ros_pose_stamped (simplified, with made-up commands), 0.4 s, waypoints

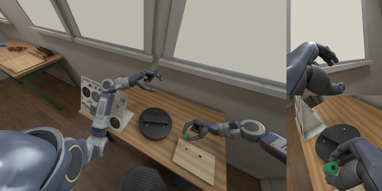R 335 -164 1054, -50 61 -62, 83 53 -15, 23, tips 15 27 124, 24 64 125, 6 64 125, -11 43 56, -22 42 51. L 467 32 1246, -1 -93 -38, -55 32 -77, 46, tips 15 -16 125, 23 -77 125, 6 -77 125, -10 -40 66, -22 -39 60. Base. Camera 110 17 1556, 65 15 -74, 23 -97 0
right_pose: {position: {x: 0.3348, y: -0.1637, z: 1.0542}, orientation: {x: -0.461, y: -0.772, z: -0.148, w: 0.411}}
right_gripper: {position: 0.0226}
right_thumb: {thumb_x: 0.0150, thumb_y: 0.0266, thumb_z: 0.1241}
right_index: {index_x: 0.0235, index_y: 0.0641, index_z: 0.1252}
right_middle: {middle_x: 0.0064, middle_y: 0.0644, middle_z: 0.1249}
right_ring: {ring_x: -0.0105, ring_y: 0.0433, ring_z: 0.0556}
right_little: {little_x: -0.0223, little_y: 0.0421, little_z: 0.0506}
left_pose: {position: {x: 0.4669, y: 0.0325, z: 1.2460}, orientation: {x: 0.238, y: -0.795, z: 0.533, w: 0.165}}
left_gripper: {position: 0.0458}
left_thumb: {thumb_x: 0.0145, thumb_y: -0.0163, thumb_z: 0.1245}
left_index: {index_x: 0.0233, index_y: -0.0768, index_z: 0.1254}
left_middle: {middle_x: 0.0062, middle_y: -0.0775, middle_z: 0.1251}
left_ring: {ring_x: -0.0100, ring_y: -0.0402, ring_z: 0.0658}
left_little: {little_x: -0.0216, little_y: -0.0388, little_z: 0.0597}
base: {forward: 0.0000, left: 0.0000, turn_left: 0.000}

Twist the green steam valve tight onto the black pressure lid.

right_pose: {position: {x: 0.3695, y: -0.1616, z: 1.0996}, orientation: {x: -0.559, y: -0.612, z: -0.190, w: 0.526}}
right_gripper: {position: 0.0078}
right_thumb: {thumb_x: 0.0160, thumb_y: 0.0369, thumb_z: 0.1217}
right_index: {index_x: 0.0226, index_y: 0.0582, index_z: 0.1237}
right_middle: {middle_x: 0.0063, middle_y: 0.0611, middle_z: 0.1235}
right_ring: {ring_x: -0.0103, ring_y: 0.0428, ring_z: 0.0559}
right_little: {little_x: -0.0219, little_y: 0.0421, little_z: 0.0505}
left_pose: {position: {x: 0.4328, y: -0.0452, z: 1.1751}, orientation: {x: 0.265, y: -0.680, z: 0.633, w: 0.257}}
left_gripper: {position: 0.0461}
left_thumb: {thumb_x: 0.0146, thumb_y: -0.0160, thumb_z: 0.1245}
left_index: {index_x: 0.0233, index_y: -0.0768, index_z: 0.1253}
left_middle: {middle_x: 0.0062, middle_y: -0.0772, middle_z: 0.1250}
left_ring: {ring_x: -0.0101, ring_y: -0.0407, ring_z: 0.0649}
left_little: {little_x: -0.0214, little_y: -0.0387, little_z: 0.0598}
base: {forward: 0.0001, left: 0.0001, turn_left: 0.000}
